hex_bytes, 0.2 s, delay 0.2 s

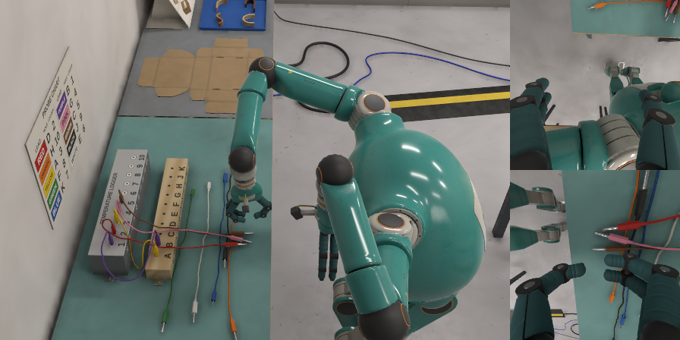R -11 1374 1252, 9 100 0, -100 9 -4, 23, tips 0 -21 130, 12 20 131, -12 19 131. L 162 1099 913, 0 100 0, 4 0 100, 126, tips 0 75 145, 12 -74 147, -12 -74 147. Base. Camera 1449, 0 69 73, 100 0 0

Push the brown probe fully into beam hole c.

80081B93680F7F97D6D0D800800800800800800800800800800800800800800800000800800800800800800800800800800800800
